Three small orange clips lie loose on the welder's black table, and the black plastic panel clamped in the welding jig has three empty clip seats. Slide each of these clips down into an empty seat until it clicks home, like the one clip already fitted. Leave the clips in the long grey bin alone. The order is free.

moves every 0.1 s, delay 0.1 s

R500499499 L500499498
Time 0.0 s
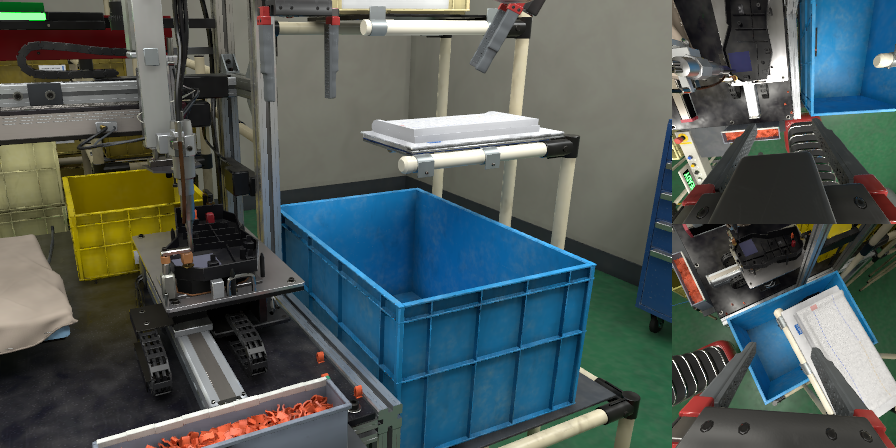C519 R558515499457590508511497599080e617471458 L487523455500600500590500544080e493461407

R500502498 L500502499
R500508498e499509502 L500509499e500509502
R501518498e499519501 L501518499e501518502
R501526499e499527502 L501527498e500528501
R500531499e499531501 L501531499e500531502
R500530499e499529501 L500530499e500529502
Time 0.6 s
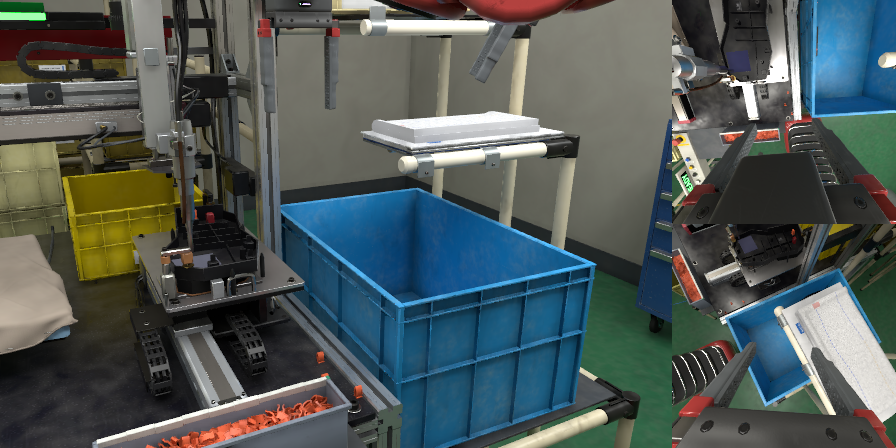C519 R558521499457590508511497599080e617478458 L487529455500600500590500544080e493468407

R500526498e499526501 L500526499e500526502
R501517499e499520503 L500517498e500519502
hold
hold
hold
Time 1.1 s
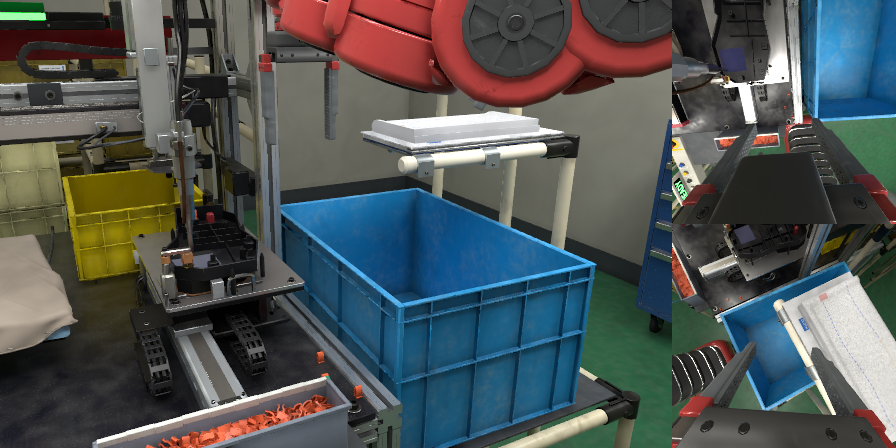C519 R558530499457590508511497599080e617486458 L486538455500600500590500544080e492476407

hold
L505504504500499499500
L511509510500499497500
L520518519500498495500
L527527526500498492494
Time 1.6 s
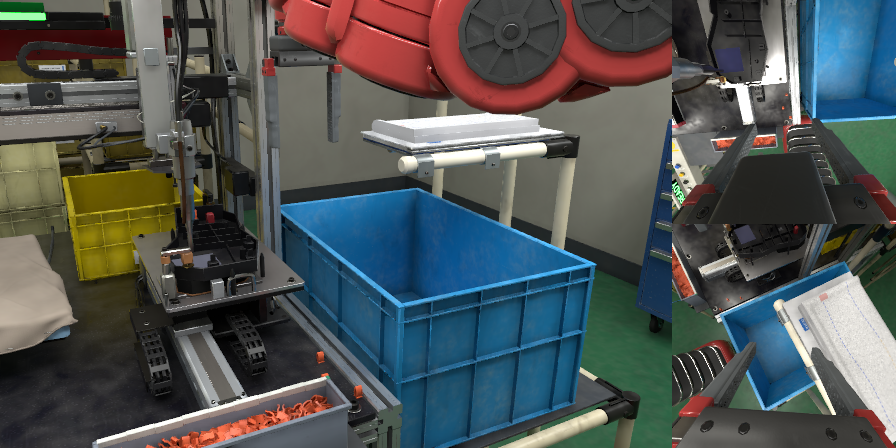C519 R558530499457590508511497599080e617486458 L489540458503600500589498545080e494476410

L534536532501499488500
L536542535504500485485
L536544532506502482500
L532543528509504480492e492542513
L526540520511506479500e484538503
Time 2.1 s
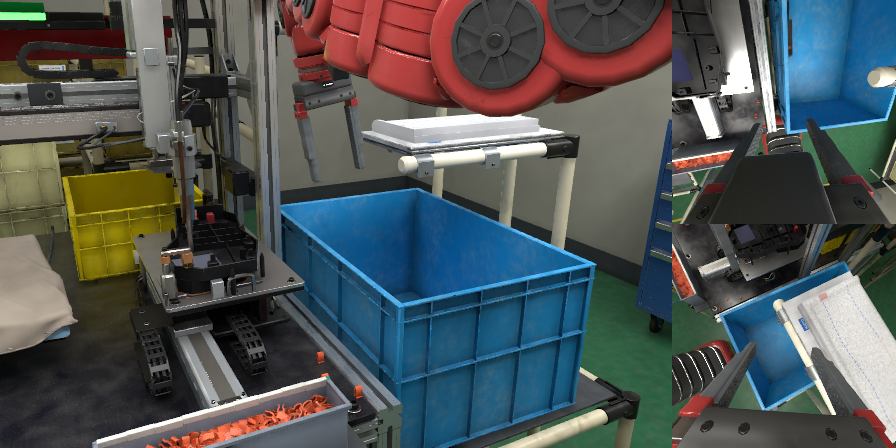C519 R558530499457590508511497599080e617486458 L503557472524597504587477544057e495487420

Re499500502 L520536513513507479491e480539496
L514533505515507480500e476539487
R500499498 L509532498516507481491e473548480
L501534488518506484500e473560465
L495538478519505488492
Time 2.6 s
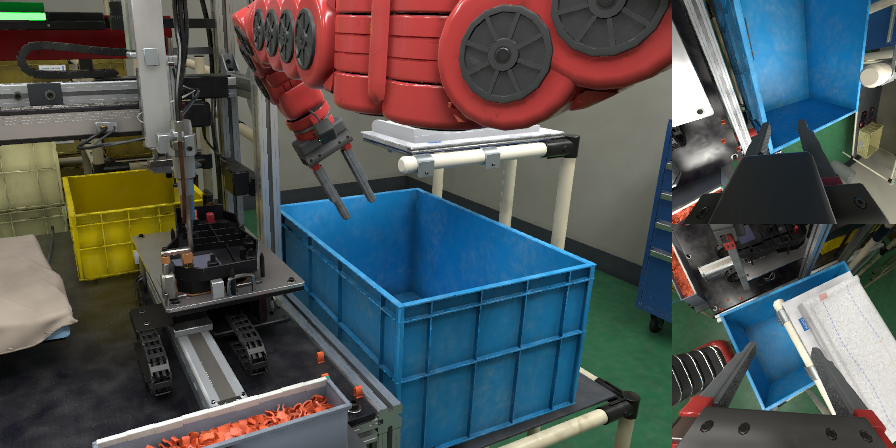C519 R558530499457590508511497599080e617486458 L508571474550585517580447528039e487504415

L490538469517502496500
L485533466513499503500
L487524470510498509493e513531455
L490513482508499511500e528529475
L491508487504497509500e541533492
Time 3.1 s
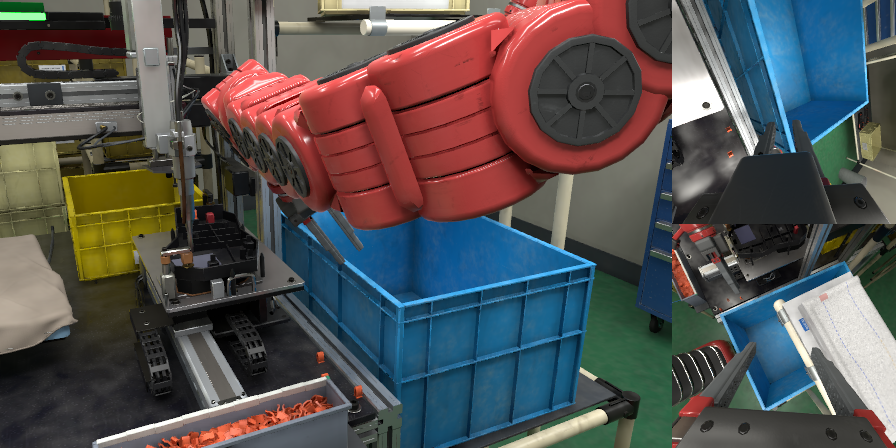C519 R558530499457590508511497599080e617486458 L504585463548582531582445517024e487524394

L490506490501496507500e544529503
R501500500 L491509487499495506500e542523508
L494511485498496505500e537517508
L496510485498497506500e534512509
L496510486498497506500e531510507
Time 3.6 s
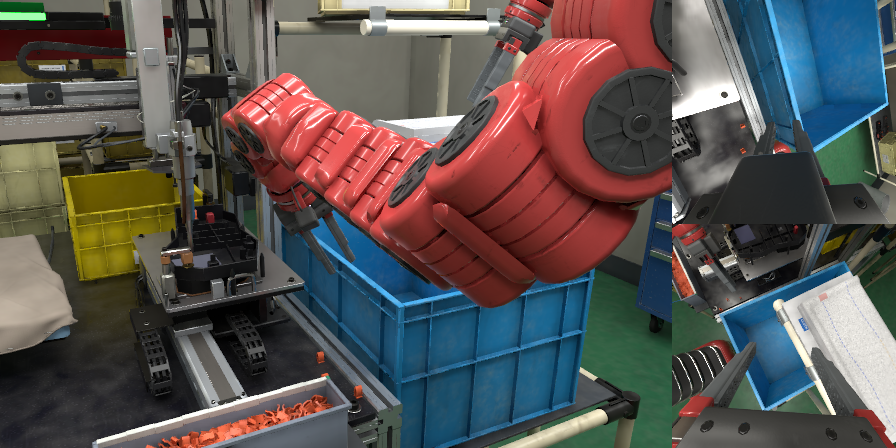C519 R558530499457590508511497599080e616486459 L500588459539585535585452521024e504533396

R500499498 L493513483498495511500
L490519478498493515500
Re498500501 L488524473497491520500e560520507
L488527469496490522500e559528502
L488528469495490524500e558532496
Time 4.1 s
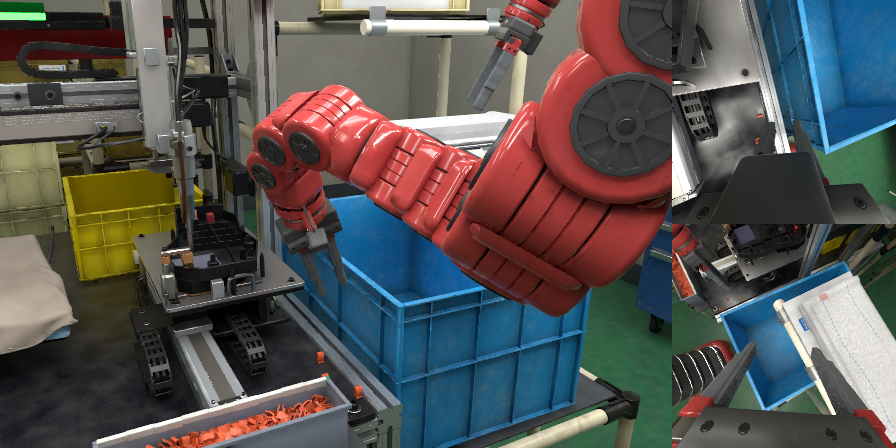C519 R558530499457590508511497599080e616486458 L497596450519591536590469531024e524539398

Re500498501 L489530470495490524500
R500499498 L494534472496491522500
L498537475496492519500
L502533481498495515500
L504527488
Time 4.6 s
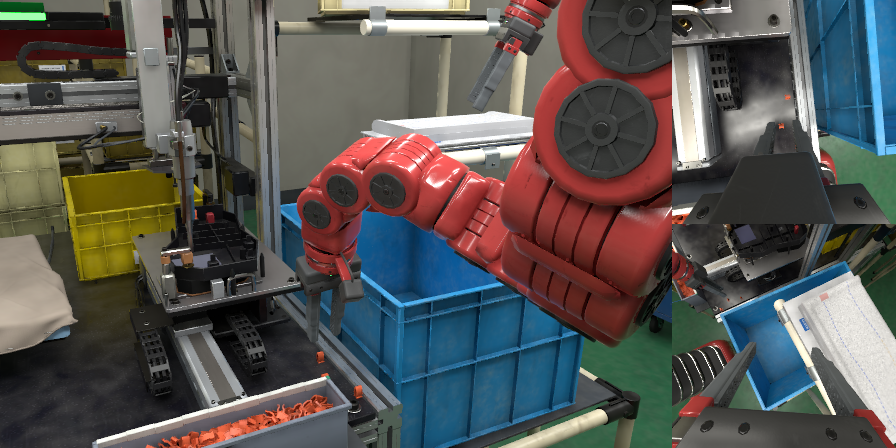C519 R558530499457590508511497599080e617486458 L494610439489594531590496544024e544551392

L505517494500499505500
hold
hold
hold
hold
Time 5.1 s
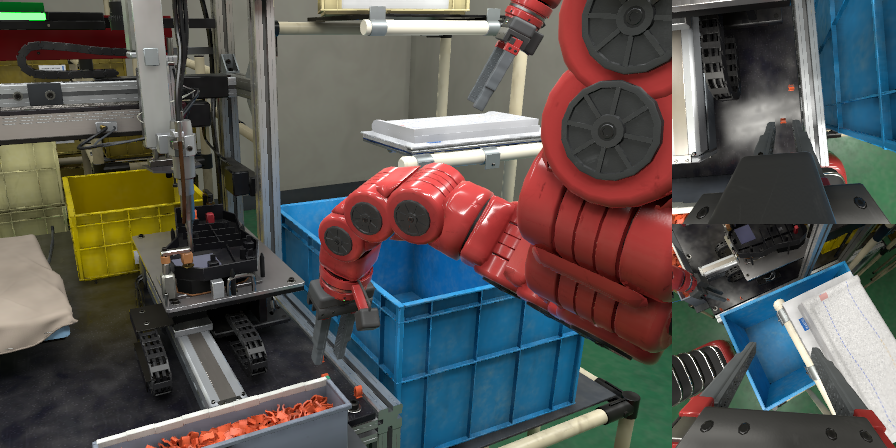C519 R558530499457590508511497599080e617486458 L495615437485594531589500545024e547554390

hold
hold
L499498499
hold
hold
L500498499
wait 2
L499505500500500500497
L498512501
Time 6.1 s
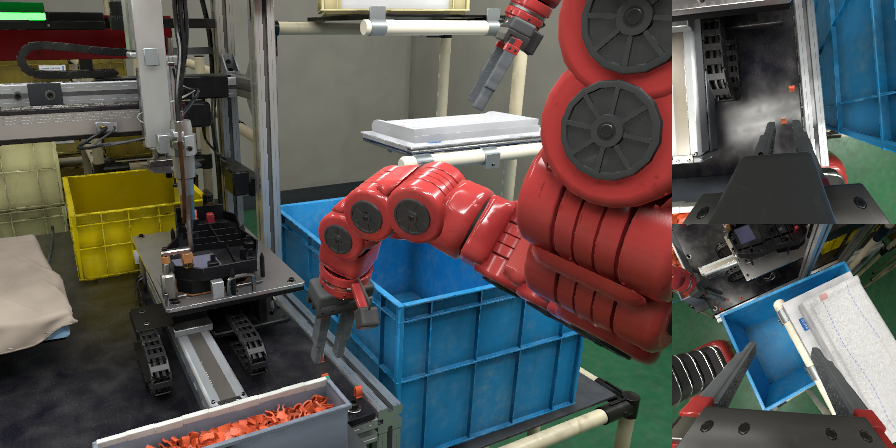C519 R558530499457590508511497599080e617486458 L495615438485594531590500545024e547554390

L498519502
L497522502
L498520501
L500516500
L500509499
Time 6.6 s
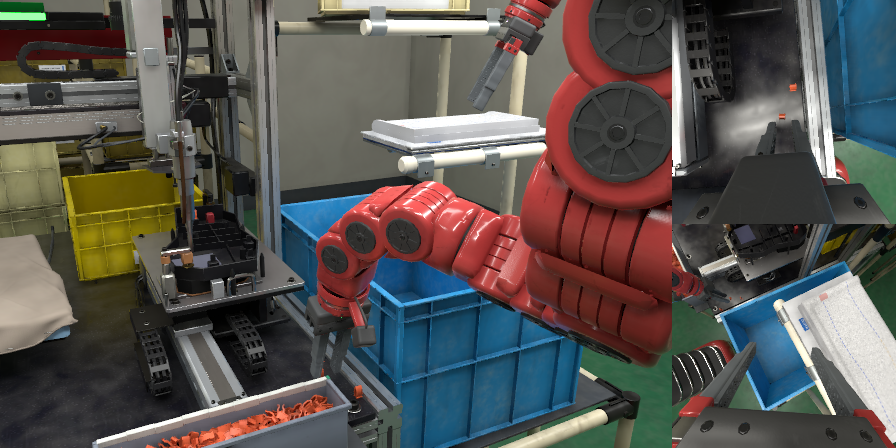C519 R558530499457590508511497599080e617486458 L495622439485594530590500544021e546558389

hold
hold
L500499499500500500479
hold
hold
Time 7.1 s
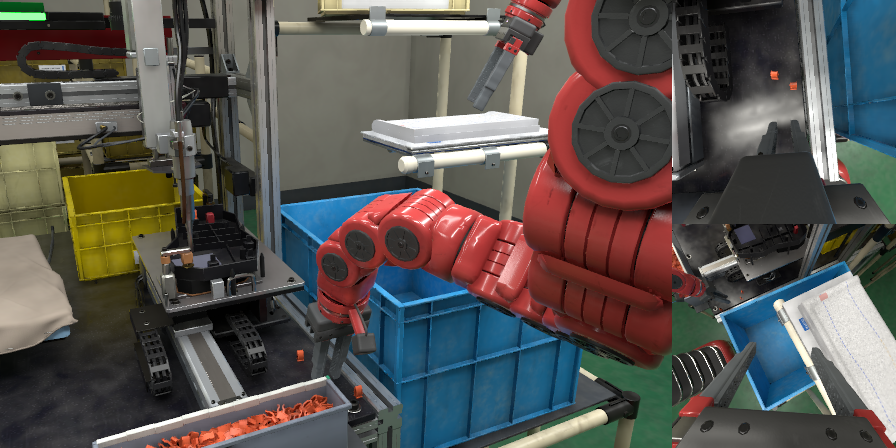C519 R558530499457590508511497599080e617486459 L495624439485594531590500545004e545559388

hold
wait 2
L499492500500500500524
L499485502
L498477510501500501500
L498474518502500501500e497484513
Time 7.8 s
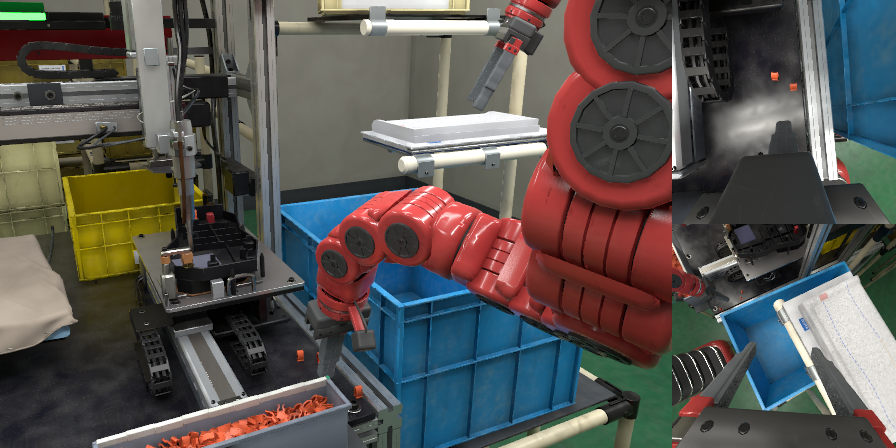C519 R558530499457590508511497599080e617486459 L494621439485594530590500545010e545557389

L497479527503500501500
L497486532
L497494529502500501500
L499498523
L498498513
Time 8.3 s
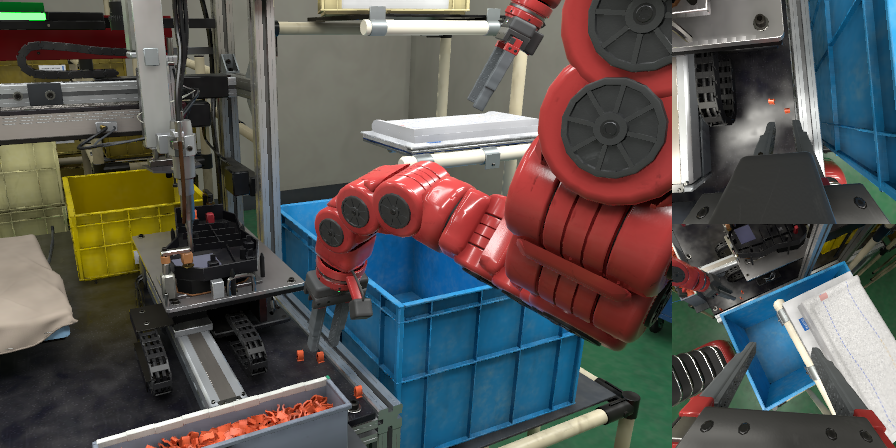C519 R558530499457590508511497599080e617486458 L493616450483593533590500545024e542553395

hold
hold
hold
hold
hold
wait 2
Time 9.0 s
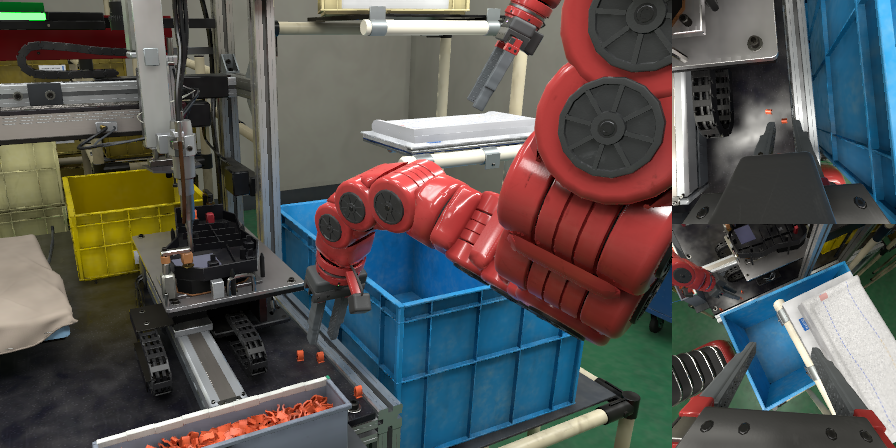C519 R558530499457590508511497599080e617486458 L493615453483593533589500545024e541553396

hold
L499505500500500500497
L498511502500500500497
L498518503
L498521503
L499519502
L499515501
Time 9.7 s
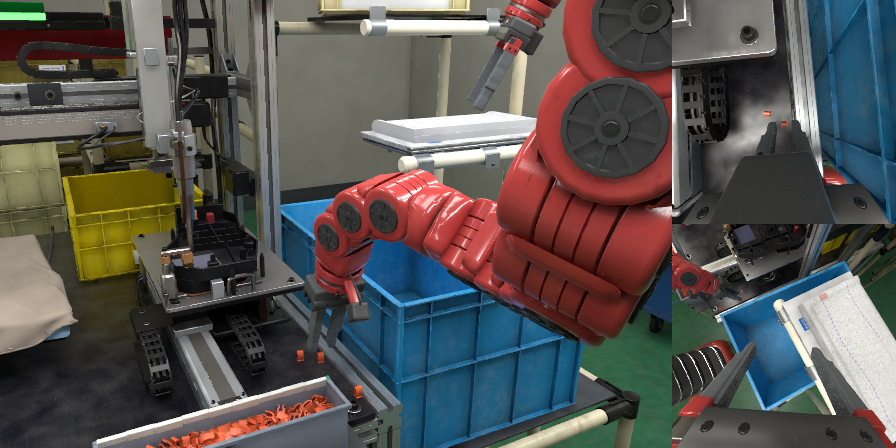C519 R558530499457590508511497599080e617486458 L492621454483593533589500545021e539557395

hold
L500503499
hold
L500500499500500500479
L500499499
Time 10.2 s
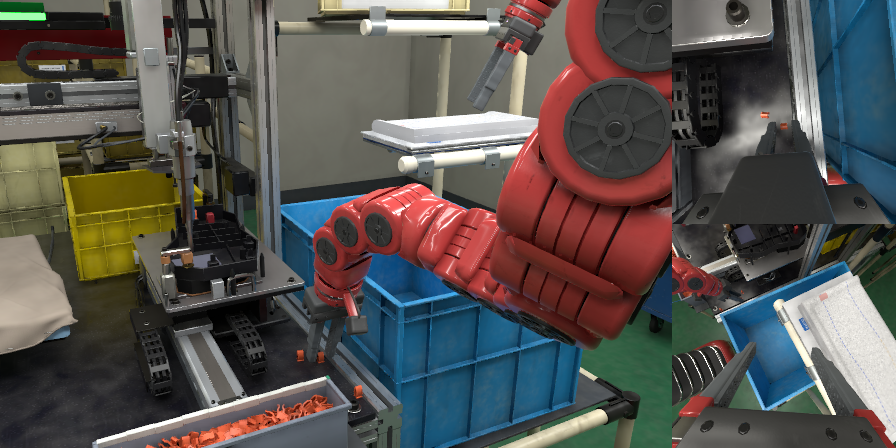C519 R558530499457590508511497599080e617486458 L492624454483593533589500545021e538558395

hold
hold
hold
hold
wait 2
L500491499
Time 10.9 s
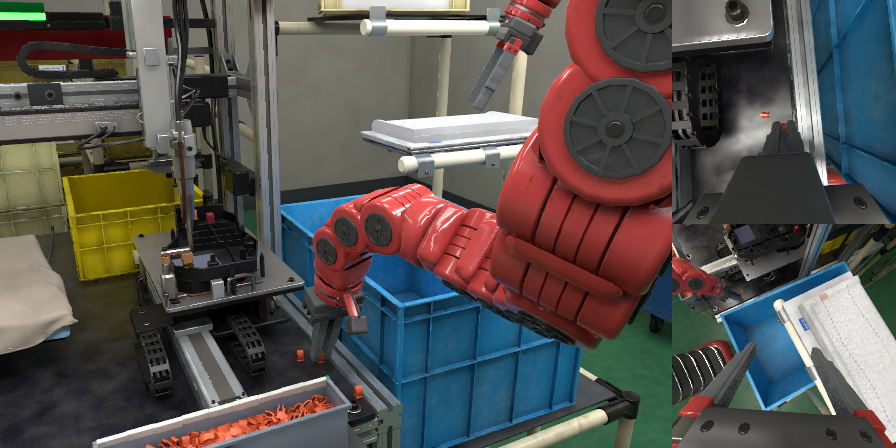C519 R558530499457590508511497599080e617486458 L492624454483593533589500545009e538558395

L500483499
L500470499
L500459499
L500447499
L500440498e506467513
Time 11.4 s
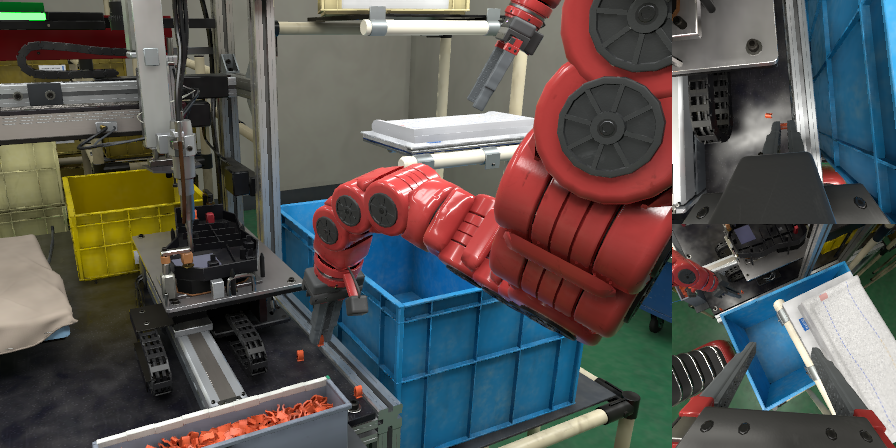C519 R558530499457590508511497599080e617486458 L492613454483593534589500545009e540552397

L500433498
L499431499
L494431504
L487435511
L476444523
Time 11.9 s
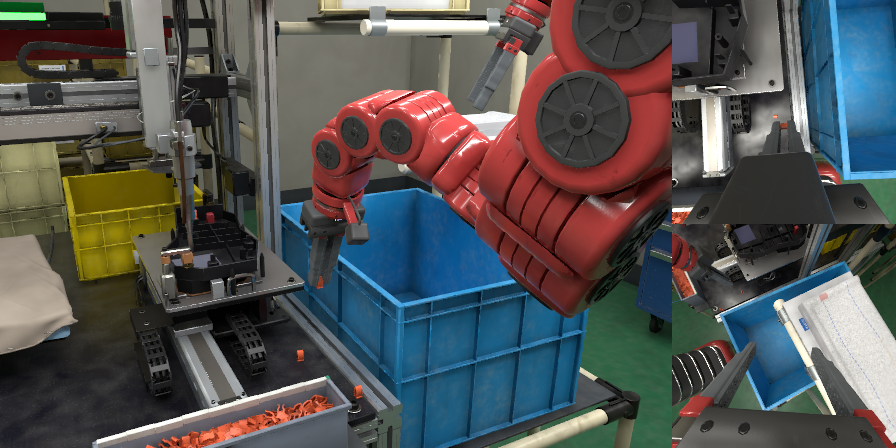C519 R558530499457590508511497599080e617486458 L491586455483593534589500545009e540538403

L465458532
L457473540
L453486543501501500500
L453495543
L453500541e419474508
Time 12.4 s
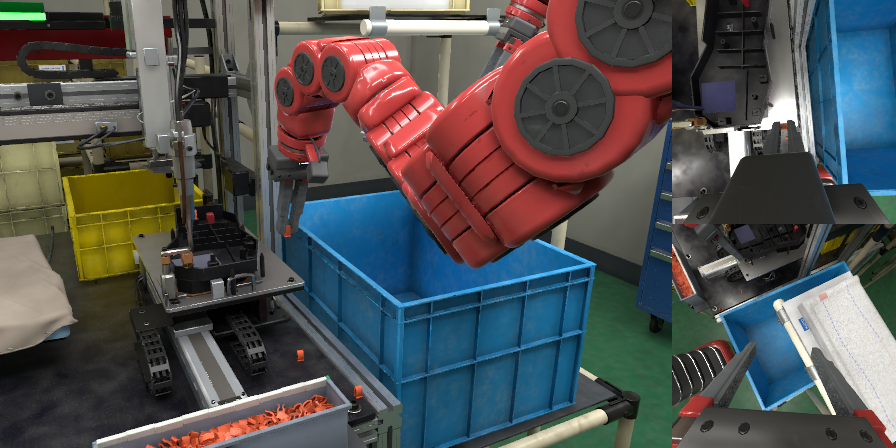C519 R558530499457590508512497599080e617486458 L475575472482593532590502544009e514526411

L458505535e430472511
L464507530
R501499499 L474509521
L485511512502499499500e475478507
R501499499 L494509505
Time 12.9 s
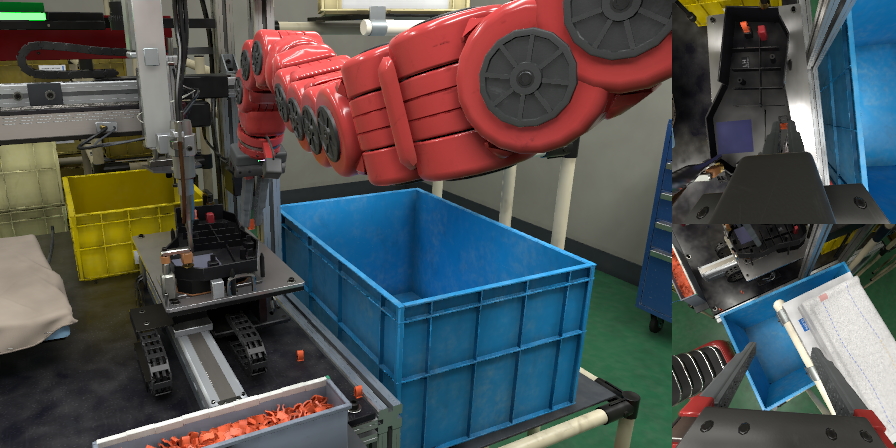C519 R558530499457590508511497599080e617486458 L462578484483593533590501544009e493515415

L498505500
R500499498
hold
hold
hold
hold
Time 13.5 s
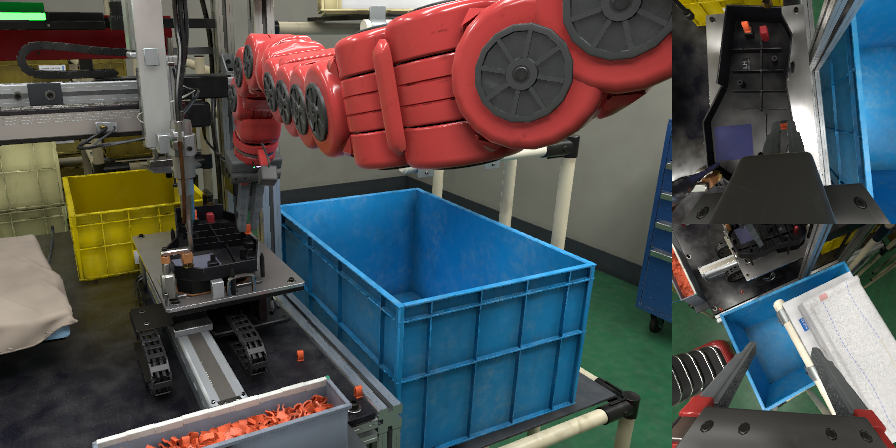C519 R558530499457590508511497599080e617486458 L461580484483593533590500544009e491514415

hold
L501499498
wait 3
L501500499
L501501500
L501502500
R501499499 L501504500
L500505499
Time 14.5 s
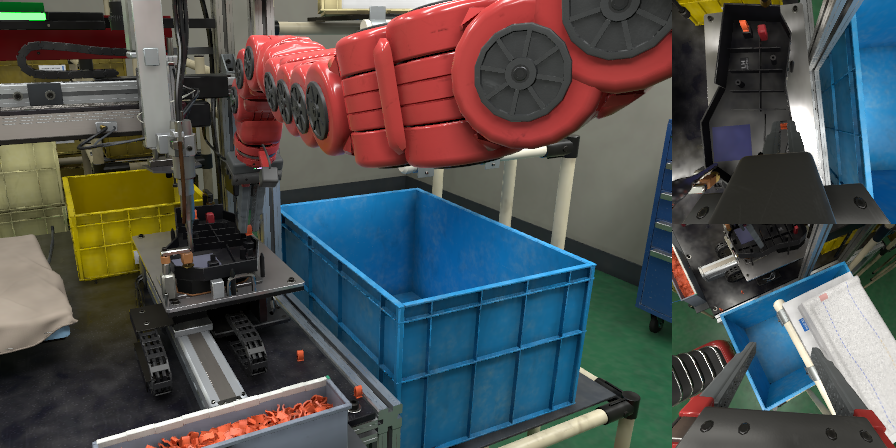C519 R558530499457590508511497599080e617486458 L461581484483593533590500544009e492514415

L500506499
L500506499
L500506499
L500506499
L501505498
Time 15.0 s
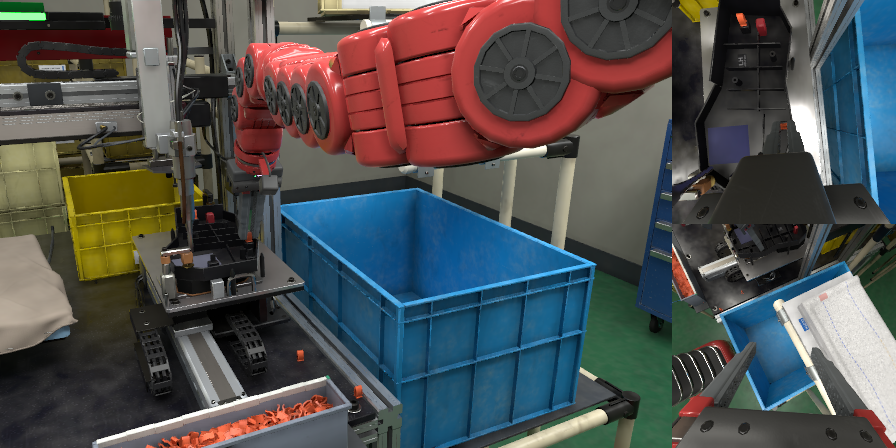C519 R558530499457590508511497599080e617486458 L461584485483593533590500544009e492515415

L501507498
L501510498
L501512498
L500500499500500500500
hold
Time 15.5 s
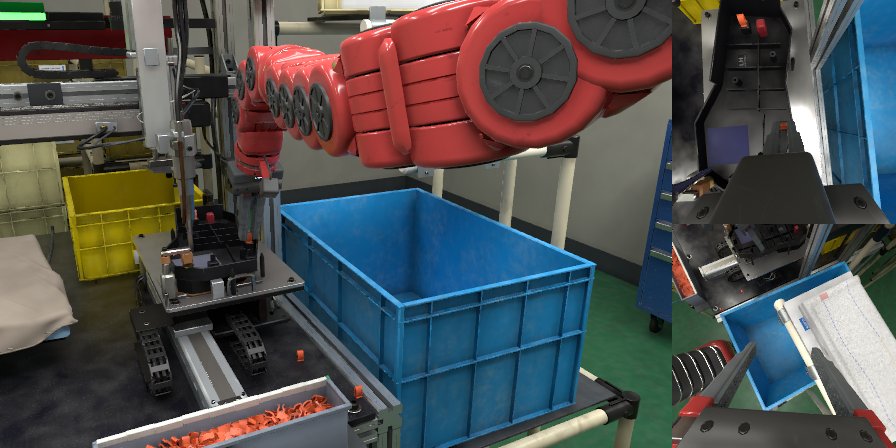C519 R558530499457590508511497599080e617486459 L461584484482592534590501544009e492516415

L500499499499500499500
hold
hold
hold
L501499499
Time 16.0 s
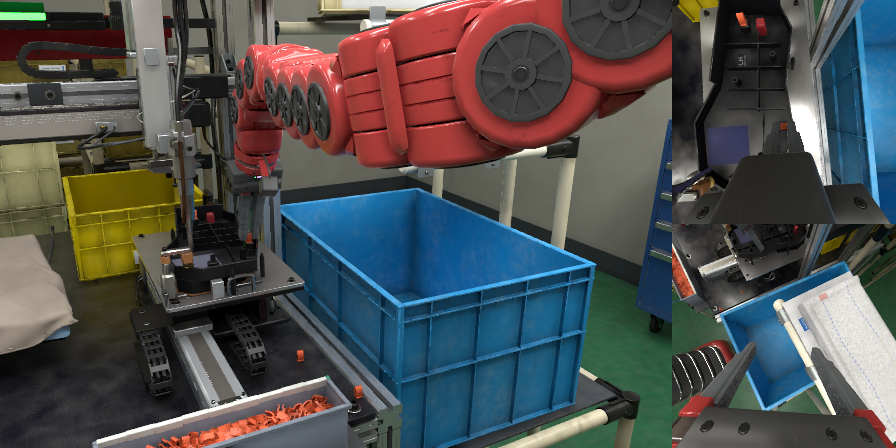C519 R558530499457590508511497599080e617486458 L461584484483593533590500544009e491515415

L501498499
L501497498
L501496498
hold
hold
L501498498
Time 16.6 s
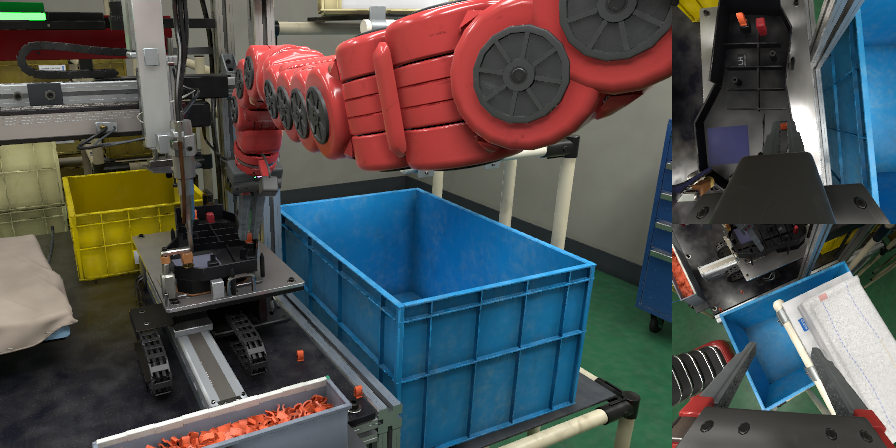C519 R558530499457590508511497599080e617486458 L461584484483593533590500544009e492516415

hold
hold
hold
L501498498500500500511
hold
hold
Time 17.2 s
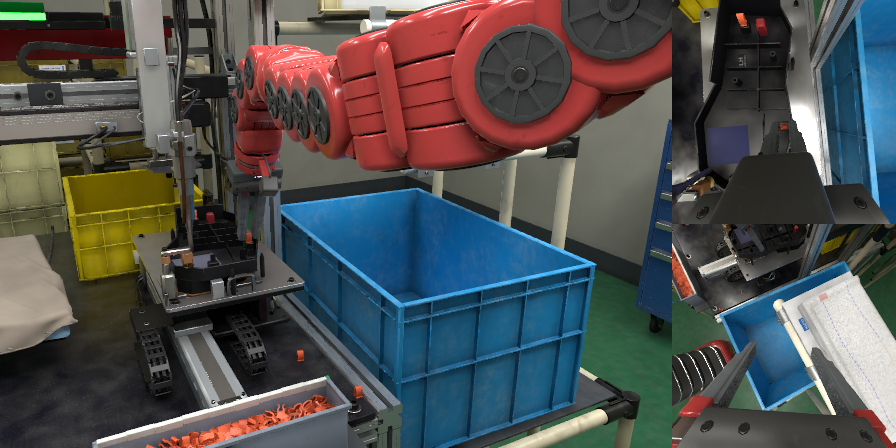C519 R558530499457590508511497599080e617486458 L461584484483593534590500544020e492516415

hold
L501499498
L501492498
L502484496
L508478488
L516476479
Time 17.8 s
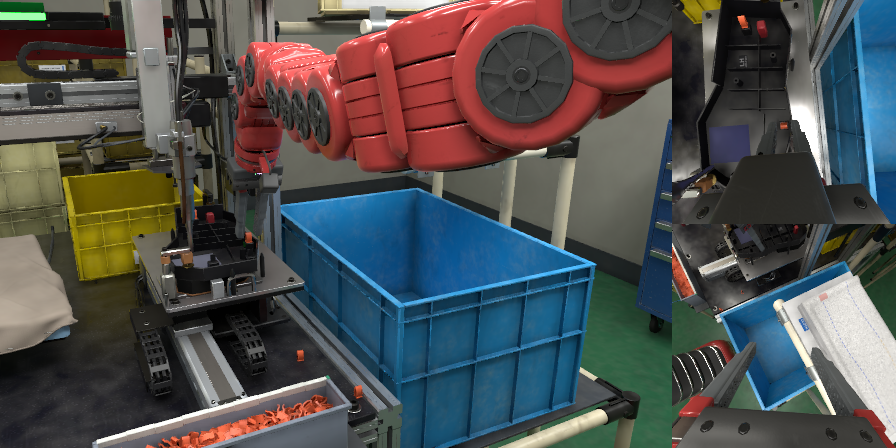C519 R558530499457590508511497599080e617486458 L461581484483593534589500545020e492516414

L525481468499502500500
L531487459
L535494454499503500504
L535497453499503499500
L534501453499504499500
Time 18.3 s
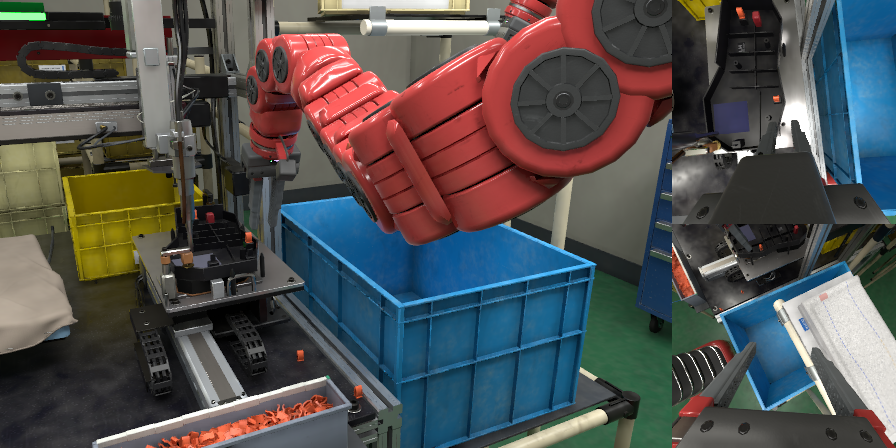C519 R558530499457590508511497599080e617486458 L472575471483592534591501542023e512524406

L535513452498505498500e561520498
R500499499e498501502 L535528453497506498500e553532496
Re499500501 L528546463496507499500e536540492
L517557477497506500500e519542487
L507565491497505501500e502541487
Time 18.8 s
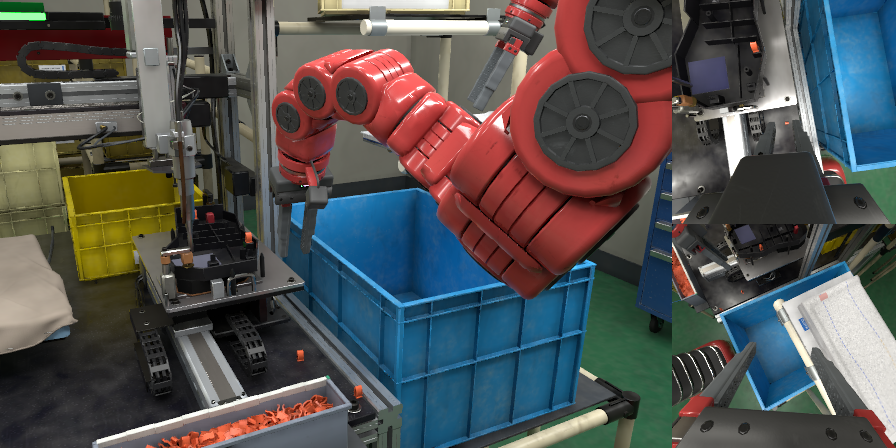C519 R558530499457590508511497599080e616486459 L484582455488593535593499536024e531532404

R500498498 L502566500498504500500
L500562502
L499553502
L499540501
L501529499
